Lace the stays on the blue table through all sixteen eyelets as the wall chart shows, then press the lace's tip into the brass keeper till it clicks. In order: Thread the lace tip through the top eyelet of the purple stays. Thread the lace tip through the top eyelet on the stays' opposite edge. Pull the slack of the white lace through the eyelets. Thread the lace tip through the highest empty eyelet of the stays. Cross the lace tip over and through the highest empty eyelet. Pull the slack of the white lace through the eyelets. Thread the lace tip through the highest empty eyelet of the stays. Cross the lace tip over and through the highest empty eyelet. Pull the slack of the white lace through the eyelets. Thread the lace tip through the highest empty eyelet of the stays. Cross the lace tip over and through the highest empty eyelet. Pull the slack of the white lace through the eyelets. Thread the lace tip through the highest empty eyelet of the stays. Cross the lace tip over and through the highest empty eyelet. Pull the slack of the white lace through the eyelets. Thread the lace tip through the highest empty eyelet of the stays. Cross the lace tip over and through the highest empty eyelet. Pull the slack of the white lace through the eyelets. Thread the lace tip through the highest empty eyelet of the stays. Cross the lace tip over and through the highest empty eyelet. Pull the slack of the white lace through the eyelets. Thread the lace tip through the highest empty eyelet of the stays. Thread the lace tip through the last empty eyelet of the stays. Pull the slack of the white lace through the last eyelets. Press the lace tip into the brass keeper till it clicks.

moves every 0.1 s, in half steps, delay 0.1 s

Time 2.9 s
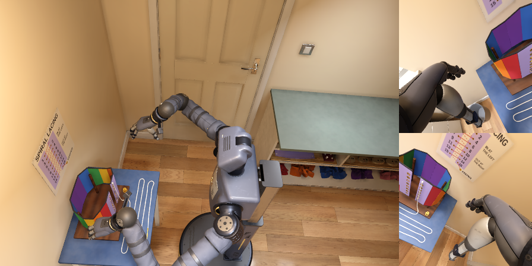C552 R458786461500600500400500504096t515488623i521606624m504606625r487607622l472604602e499785523 L430805353500600500600500496096t515512623i521394624m504394625r487393622l472396602e491808302

hold
Rm500498500
Ri498500500m500481499r500489501l500498501
Ri496500500m500456485r500458494l502476507
Ri495500500m502446462r502437467l506446496
Rm502461457r503451448l507440468
Ri498500500m502484471l505464455
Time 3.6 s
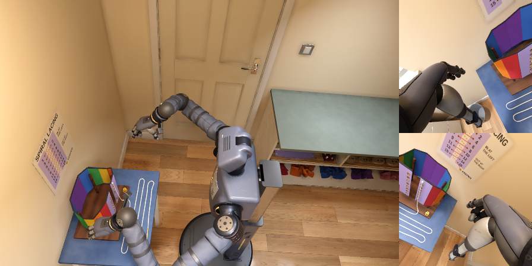C552 R458786461500600500400500504080t515488623i517606624m504559607r488560612l474574609e499785523 L430805353500600500600500496096t515512623i521394624m504394625r487393622l472396602e491808302

Rl501491466
Rm500499494l500501485
Rm500500495r500501495
Rl500500497 Lm500502500
Li498500500m500519499r500511501l500502501
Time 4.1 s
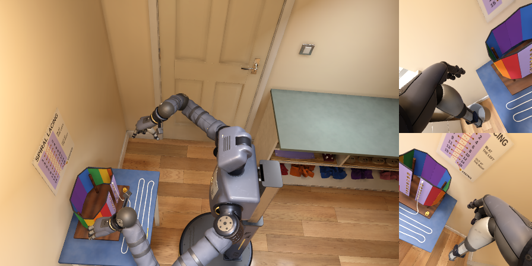C552 R458786461500600500400500504072t515488623i515606624m506543576r490539569l479539561e499785523 L430805353500600500600500496096t515512623i521394624m504394625r487393622l472396602e491808302

Li496500500m500544485r500542494l502524507
Li495500500m502554462r502563467l506554496
Lm502539457r503549448l507560468
Li498500500m502516471l505536455
Ll501509466
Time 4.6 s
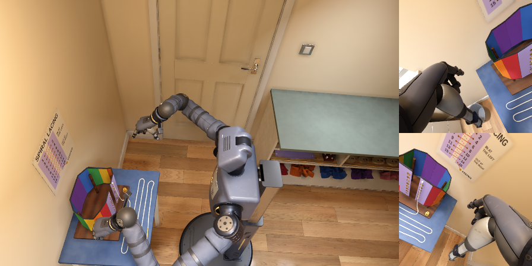C552 R458786461500600500400500504072t515488623i515606624m506544574r490540566l478539559e499785523 L430805353500600500600500496073t515512623i516396624m506453590r489458589l477452596e491808302

Lm500501494l500499485
Lm500500495r500499495
Ll500500497
R499504494496500499500
R497508485491502498500
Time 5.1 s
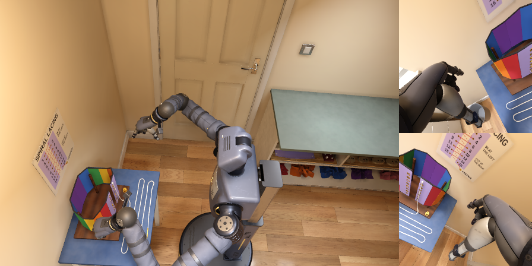C552 R458786461500600500400500504072t515488623i515606624m506544574r490540566l478539559e499785523 L430805353500600500600500496072t515512623i515394624m506457574r490460567l479461560e491808302

R494514472485502496500e497506498
R489518461479504494500e493508492
R490522451473506492500e493512492
R491526440467506490500e492520491
R491530433460510487500e491526488
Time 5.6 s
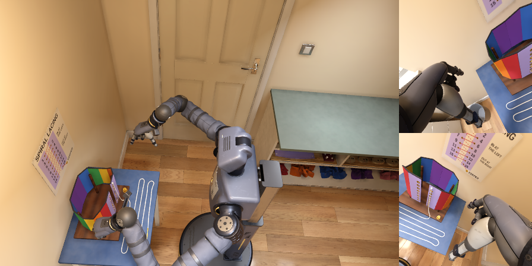C552 R456790452504599485400505506072t515488623i515606624m506544574r490540566l478539559e498787521 L430805353500600500600500496072t515512623i515394624m506457574r490460566l478461559e491808302

R493534424456512481500e490528487
R497534416450514476500e491530485
R499532410445518470500e493534487
R502532406443522463500e492536484
R505528402440524456500e492540481
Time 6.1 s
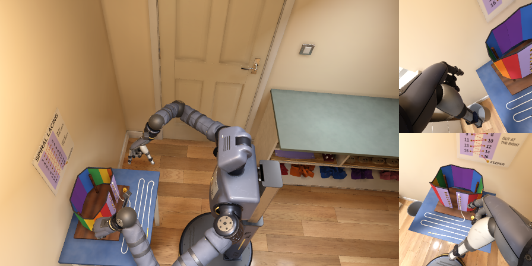C552 R455798430517582445405528511072t515488623i515606624m506544574r490540566l478539559e495795518 L430805353500600500600500496072t515512623i515394624m506457574r490460566l478461559e491808302

R508524402436528448500e493544479
R508522402435530440500e496550479
R507518406436532430500e497550478
R505516412436534423500e500550477
R501514420437536415500e502554474
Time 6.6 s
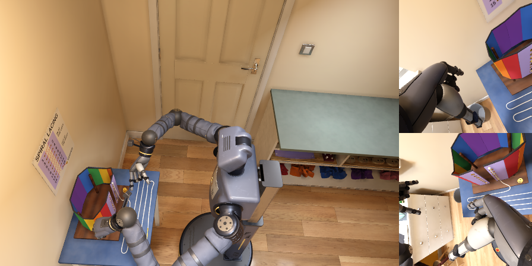C552 R457802402525526407434575503072t515488623i515606624m506544574r490540566l478539559e493806512 L430805353500600500600500496072t515512623i515394624m506457574r490460566l478461559e491807302

R498516428438536407500e505556474
R495518435440534401500e508556473
R490524444443532397500e511556473
R487530452444530393500e515556471
R483536459446528390500e518556471
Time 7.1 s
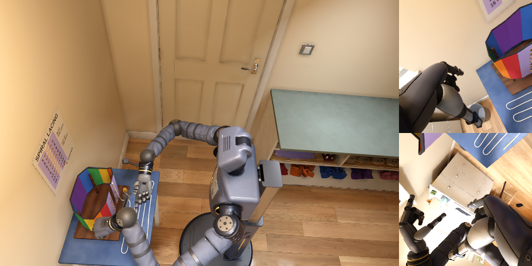C552 R454804383487464408508593463072t515488623i515606624m506544574r490540566l478539559e494820504 L430805353500600500600500496072t515512623i515394624m506457574r490460566l478461559e491808302

R481544465446526390500e520556470
R482554471448524391500e522554472
R486560476449522392500e525552471
R489564481450520395500
R492568484449520400500
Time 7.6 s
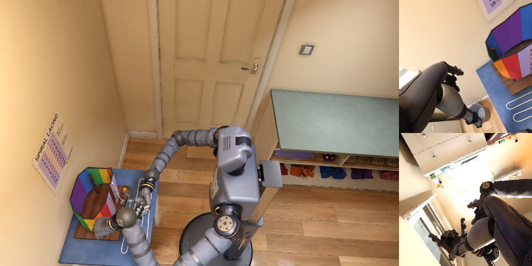C552 R447817375428470437559524423072t515488623i515606624m506544574r490540566l478539559e499835496 L430805353500600500600500496072t515512623i515394624m506457574r490460566l478461559e491808302

R497572488450520405500e526542472
R501574488453520410500e524536476
R506570489453518418500e526534477
R508572493456518423500e528532476
R512568497459518433500e527528478
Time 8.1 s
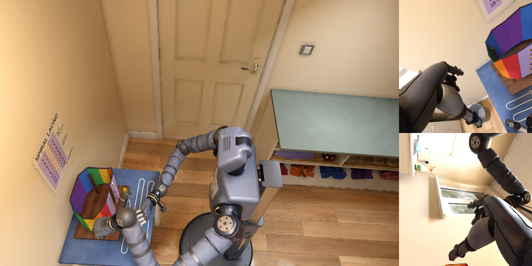C552 R446837372413518455529444422072t515488623i515606624m506544574r490540566l478539559e507846489 L430805353500600500600500496072t515512623i515394624m506457574r490460566l478461559e491808302

R514562498461518439500e525526481
R517556498466518446500e522522482
R514550498471516452500e521518483
R516544499475514460500e518516486
R513536500479514468500e514514488
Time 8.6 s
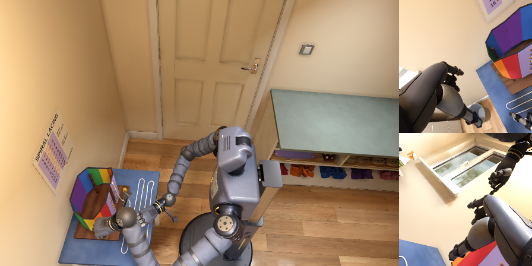C552 R450855372424548456479418447072t515488623i515606624m506544574r490540566l478539559e513852484 L430805353500600500600500496072t515512623i515394624m506457574r490460566l478461559e491807302

R512530501483512477500e511510489
R510520500488508483500e509506492
R507512501493504489500e506504495
R503506500496502495500e502502497
R500502500
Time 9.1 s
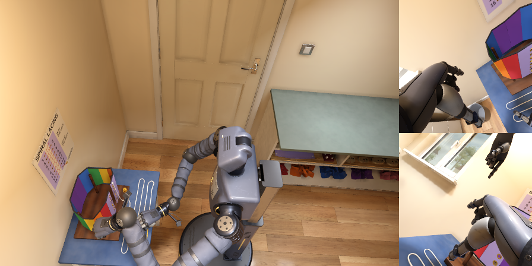C552 R453862372431557455458418461072t515488623i515606624m506544574r490540566l478539559e516855482 L430805353500600500600500496072t515512623i515394624m506457574r490460566l478461559e491807302

hold
hold
R500500500501500498500t500501500i500499500 Lt500499500i500501500
R504508505501502488500t500509502i500491502 Lt500491502i500509502
R504518511500504480500t500513501i500488501 Lt500487501i500512501
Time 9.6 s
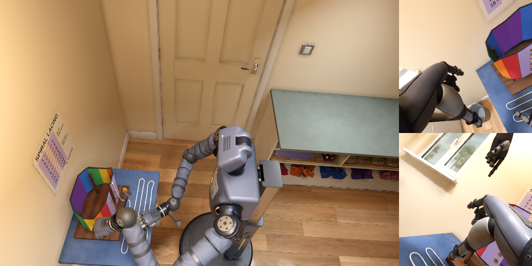C552 R453863372432558455456419462070t515489623i515604624m506544574r490540566l478539559e516855482 L430805353500600500600500496070t515511623i515396624m506457574r490460566l478461559e491807302

R505522514501504476500t500514499i500485496 Lt500486499i500515496
R505522514502504474500t500511494i500488491 Lt500489494i500512491
R503522512502504474500t500511488i501487483 Lt500489488i501513483
R503522512502502474500t501511484i501489487 Lt501489484i501511487
R503522512504502475500t501511488i501490493 Lt501488488i501510493
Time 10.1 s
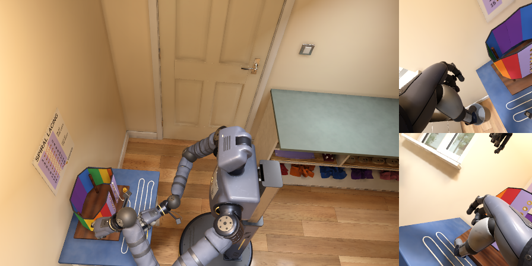C552 R455869375446573458437432463035t516511616i516579611m506544574r490540566l478539559e516854483 L430805353500600500600500496035t516489616i516421611m506457574r490460566l478461559e491807302

R505522514504504475500t501512494i501490499e481486508 Lt501488494i501510499
R506522512502506474500t500510498i501488500 Lt500490498i501512500
R504522511502506474500t501510500i501495500 Lt501490500i501505500
R503520510506508476500t501507500i501495500 Lt501494500i501505500
R504518508508512481500 Lt501496500
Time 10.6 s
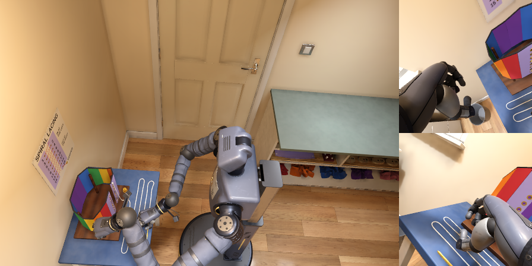C552 R456876379462584462422449464012t517527607i518566608m506543574r490540566l478539559e512851485 L430805353500600500600500496012t517472607i518434608m506457574r490460566l478461559e491808302

R506516505509516485500t499497499i500497499 Lt499503499i500503499
R508516503511518486500t500502497i501492496m500500498r500501498l501501499 Lt500498497i501508496m500500498r500500498l501499499
R506514502511518486500t500502500i500499500m500500501r500501500l501500500 Lt500498500i500501500m500500501r499500500l501500500
R507514501511518486500m500500501r500500501 Lt500497501m500500501r500500501
R507514501513520487500t500503500i500499500m500501500r500499500 Lt500497499i500502499m500499500r500500499l500500499
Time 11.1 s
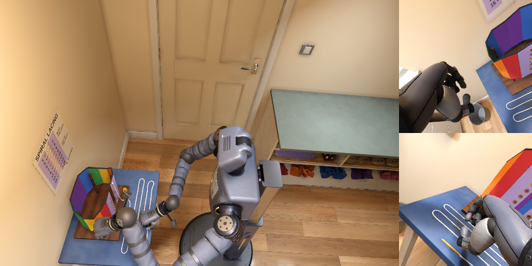C552 R458880380471592475411464473006t517531606i518560607m506543574r490541565l479539559e512853479 L430805353500600500600500496006t517469606i518440607m506457574r490460565l479461559e491808302

R506514502513520487500t500501500i499501500m500501500r500499500e495504461 Lt500499500i499499500m500499500r500500501l500500501
R504514501513520487500 Ll500500501
R504514501513520487500i500502501m500500501 Lm500500501r500500501l500500501
R506514502513518487500r500501500
R506514502513518487500
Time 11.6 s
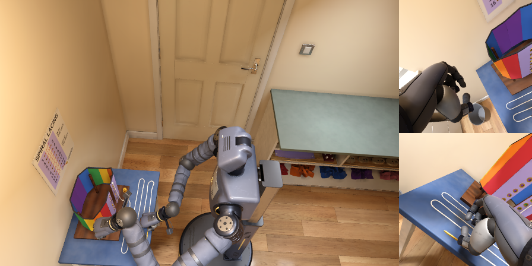C552 R460884381479597490403478487006t517532606i518562608m506544574r490540566l479539559e512854469 L430805353500600500600500496006t517468606i518438607m506456574r490460566l479461560e491808302

R506514502511520486500
R506514502510518487500
R504508501508512493500
hold
R500500500
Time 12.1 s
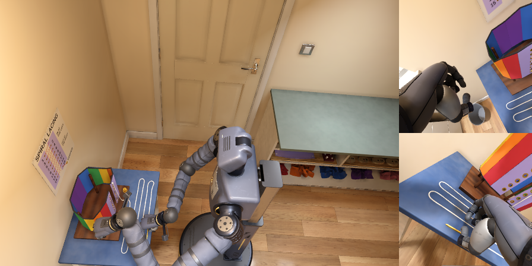C552 R461887382488599500401488500006t517532606i518562608m506544574r490540566l479539559e512855460 L430805353500600500600500496006t517468606i518438607m506456574r490460566l479461560e491808302

hold
R500502500
R500518497498500499500
R498536496
R498540496
R500536497e504500498
